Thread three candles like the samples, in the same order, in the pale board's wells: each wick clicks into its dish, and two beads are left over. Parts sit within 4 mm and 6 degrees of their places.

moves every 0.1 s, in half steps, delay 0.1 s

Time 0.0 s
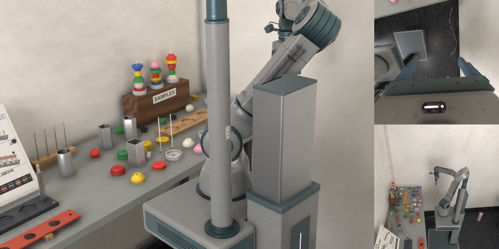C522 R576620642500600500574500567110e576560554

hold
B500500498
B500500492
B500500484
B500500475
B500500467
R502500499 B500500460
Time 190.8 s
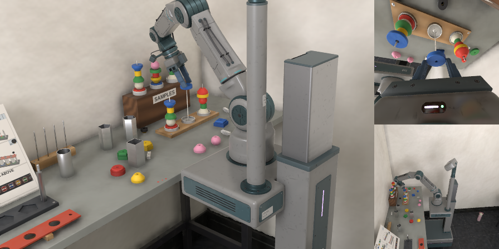C522 R490649719541590487531500595048e498562651

R498538501
R500556500
R500574500500498500500
R500586500
R498592501
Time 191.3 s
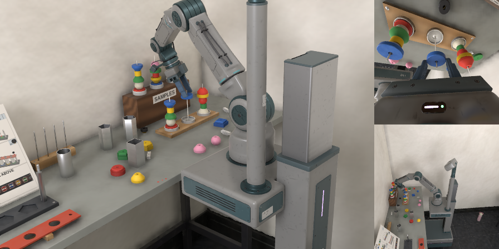C522 R490659719541590487531500595048e495566654

R500590500
R500572500
R500550500501500502500
R500526500
R500512500500500500515
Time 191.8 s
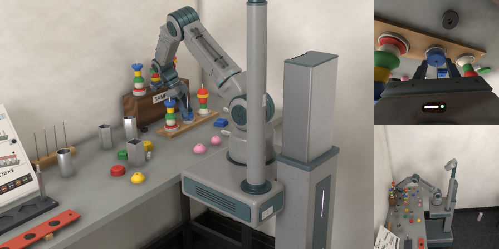C522 R490682719541590487530500595048e490575660

hold
hold
hold
hold
hold
R497480499
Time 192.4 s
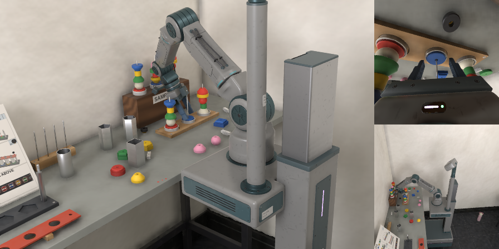C522 R490683719541590487530500595063e490576660

R494456501
R492426502
R495406499
R495392491e522456462
R493392481e520456458
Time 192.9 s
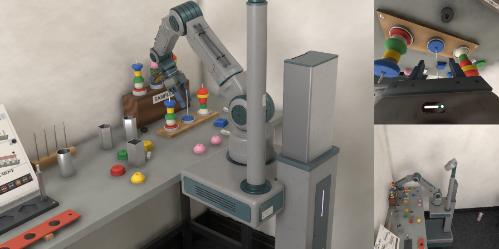C522 R489667719541591488530500595063e493570656

R485410462e518456452
R480434442e516458449
R472468419e509464444
R467496404499498498500
R465510396498494497500
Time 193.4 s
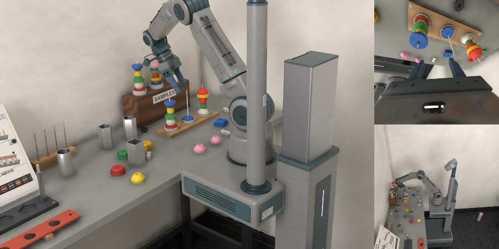C522 R483649705541590488530500596063e497559643

R465514396497490495500
R465514396498488492500
R466514397497488490500
R466514397497486490500
R464514398497484490500
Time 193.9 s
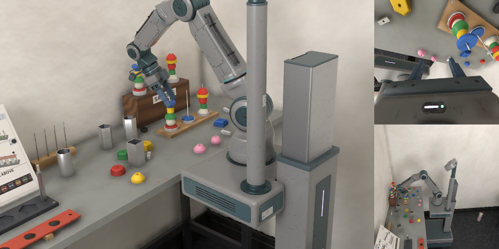C522 R474653678547588491520500598063e497553630

R465514396498484489500
R466512397497484488500
R466512397498484489500
R465514400498484489500
R464514398498484489500
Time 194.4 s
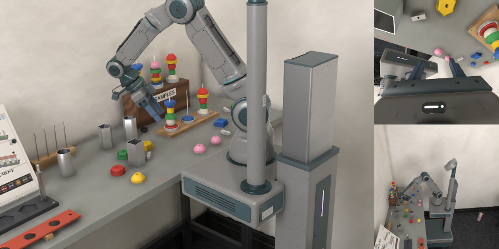C522 R466656653556583497507500600063e493553620

R464512398498484489500
R464512398500484488500e466518453
R464514398500484488500
R464520398501484490500
R467528404501484490500
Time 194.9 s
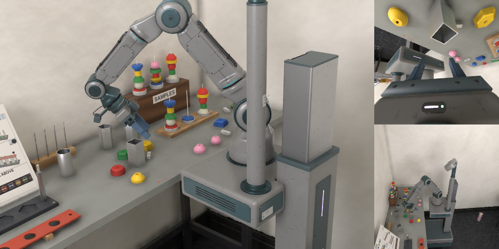C522 R455660624565576506490500600063e485557609

R468540410501484490500
R470552420499486491500
R478556443500492496500
R490552467501496497500
R496538486
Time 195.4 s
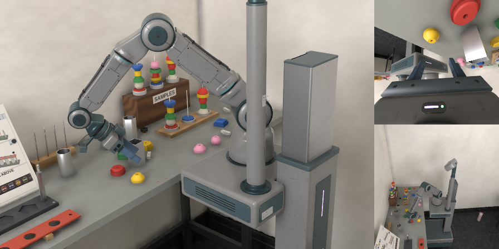C522 R448672604569571515479500598063e473568599

R497526495
R500516500
R500510500
hold
hold
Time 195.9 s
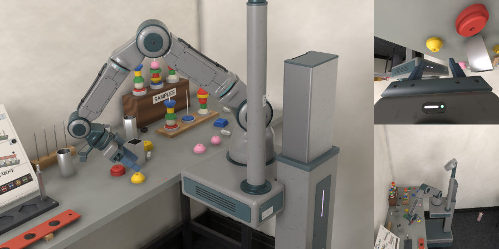C522 R448677603569571515479500598063e469572597

R501500502
hold
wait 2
R503524498
R505548497
R503556498
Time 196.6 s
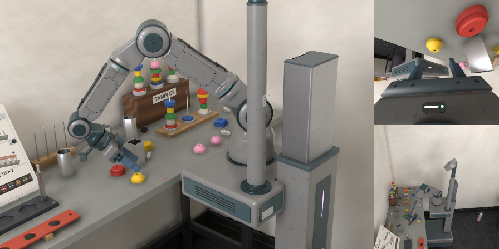C522 R448679603569571515479500598063e468573597

R500546500
R500528500
R500514500
R500504500
hold
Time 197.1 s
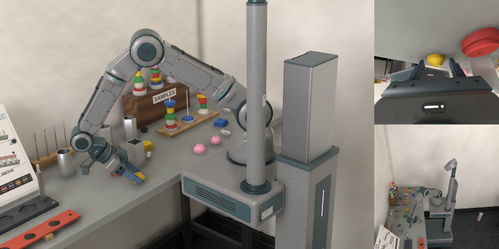C522 R448689603569571515479500598063e464579597

R500500500498500501460
R500500500498500501460
R500500500500500500460
R500500500500500500490
R500498500500500500490
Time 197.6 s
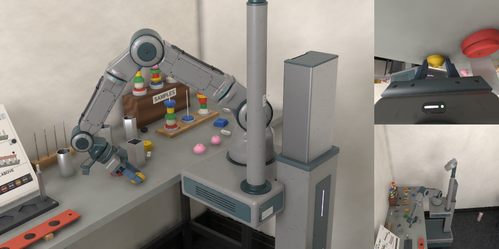C522 R448689603569571515479500598044e464579597

R501498502500500500490
hold
R500500500
hold
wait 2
R505482504498498501500
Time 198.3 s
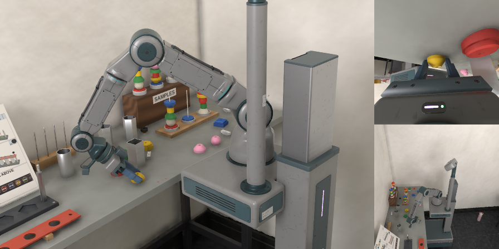C522 R448689603569571515479500598044e464579597

R511464507499498505500
R528460516497496515500
R543468526495494524500
R552482534492492530500
R554494540490492534500
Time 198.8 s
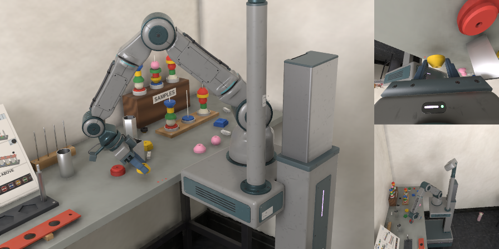C522 R455682607559580515475500597044e473568599

R548500544488492535500
R539502547490492534500
R532502551490492534500
R526502552488492535500
R519500556488492535500
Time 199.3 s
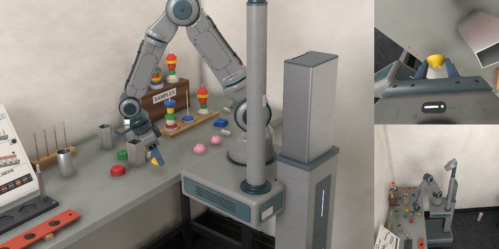C522 R465682619530595510468500595044e492552607

R515500558488492535500
R511502558487492533500
R511500558485492534500
R508500558485492534500e548490551
R508498558487492533500e545494553
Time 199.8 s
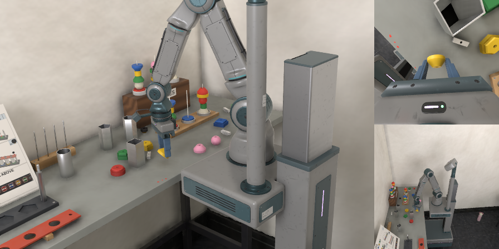C522 R469682634499600499461501592044e507546618

R507498552488492528500
R507498544489492525500
R507500540490492522500
R508498542490494522500
R507498544488494523500
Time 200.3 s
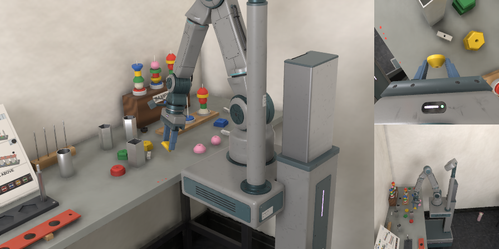C522 R471682646476596488455500589044e519546634

R508498546485492525500
R509498551484492528500
R510500557483492531500
R511504558481492532500e580554590
R510512552482492529500e569560583
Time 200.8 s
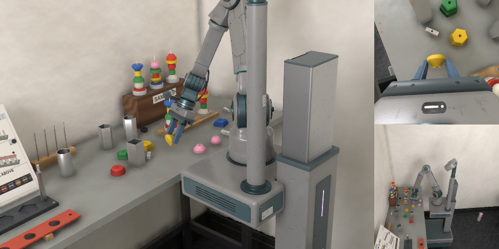C522 R473682659455585473449500586044e537553655

R507520540485494522500e552558569
R506524526490496515500
R504522514495498507500
R501516506499500503500
R498510501
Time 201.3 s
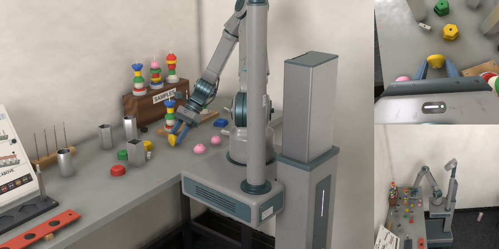C522 R475686668444574464446501584044e549566672

R500506500500500500518
hold
hold
hold
R500494500502500499500
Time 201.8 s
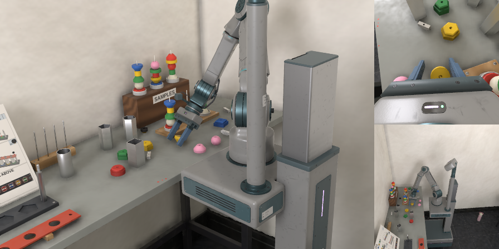C522 R475688668444574464446500584062e550568673

R500480500504500495500
R500468500506500490500
R500470500512500481500
R501474502517500474500
R501476502520500470500
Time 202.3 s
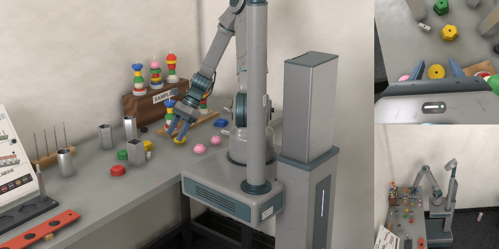C522 R475682668452582469446500584062e544560665

R501476502518500471500
R501480502516500477500
R501484502512500484500
R500490500506500490500
R501496502503500494500
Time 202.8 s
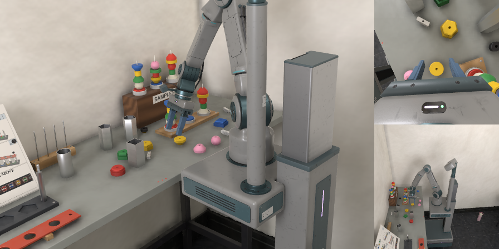C522 R475677668469593480446500584062e530549647

hold
hold
hold
R503500501504504495500
R504502502509506488500
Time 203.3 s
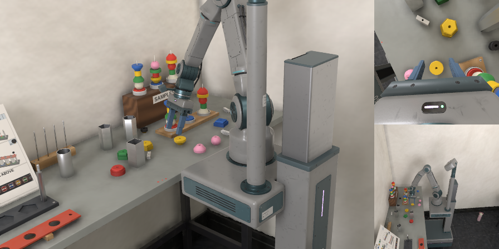C522 R475677668472594482446500584062e529549646

R506504503513510479500
R508506507515514475500
R508506507516514472500
R510504506515514470500
R510504506515514470500
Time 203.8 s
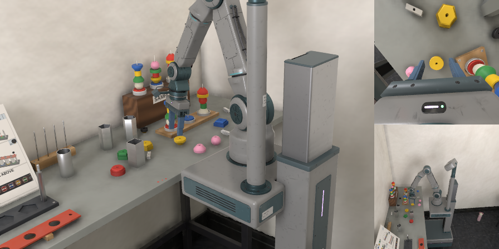C522 R477678669490599495455500589062e521547638

R510504506514516469500
R512504505512516470500
R510504506512516470500
R512506505511514468500
R512510505511514468500
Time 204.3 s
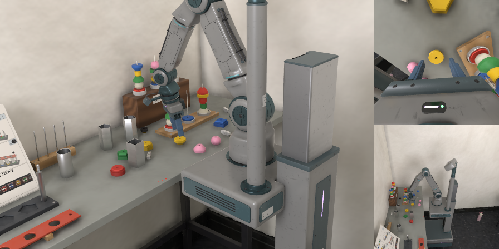C522 R480679671518598506468500595062e508549632

R509516504509514472500
R508520502508512474500
R507526500505508481500
R504530500503504489500
R503524501501502495500
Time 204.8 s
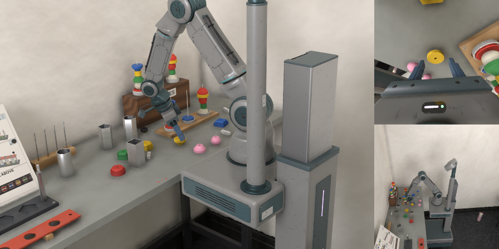C522 R482684671540591509477500597062e494556632

R501512502
R500504500
hold
R502500499500500500460
R500500500500500500460
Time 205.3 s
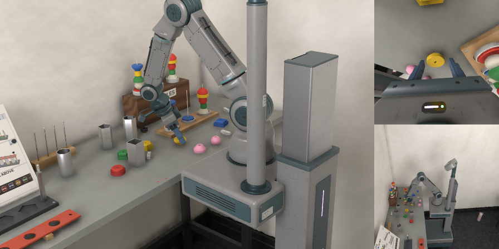C522 R483687671541591509478500598062e491558633

R500500500500500500460
R500500500500500500490
R501488502500500500490
R502468503500502500490
R508444514500504500500
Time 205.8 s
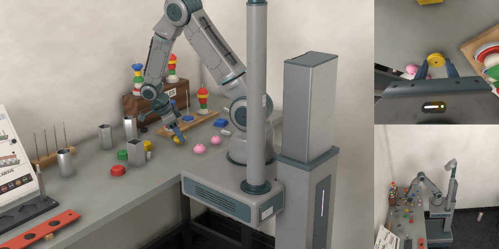C522 R483685671541591509478500598043e492558633

R515422530500510500500
R525416550500516500500
R532424567500520500500
R531434581500524500500
R525440590499528498500
